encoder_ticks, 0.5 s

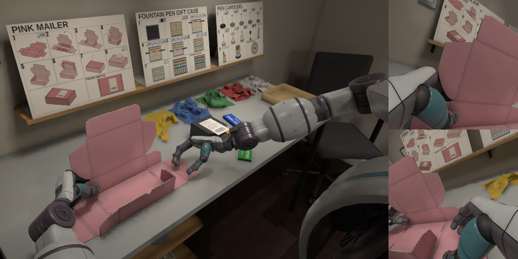R joints 92 59 -103 101 51 1 87, 714 -149 47, -1 82 -57, 100 1 0, 50, tips 22 24 153, 29 96 155, 6 94 155. L joints 47 32 -24 84 84 -34 7, 827 152 47, 15 -82 -55, -97 -2 -23, 0, tips 19 -47 152, 26 -67 154, 4 -62 153. Torso joints 477. Base. Camera 109 525 763, 55 -65 -52, -72 -69 10
3094,2720,876,3192,2630,2060,3042,50,22,24,153,29,96,155,6,94,155,2579,2408,1778,3006,3007,1661,2131,0,19,-47,152,26,-67,154,4,-62,153,477,0,0,2048

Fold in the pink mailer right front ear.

3263,2606,657,3010,2547,2204,3258,57,22,19,154,29,96,155,6,97,155,2578,2406,1778,3004,3009,1662,2123,0,18,-72,142,29,-45,144,7,-52,148,477,0,0,2048
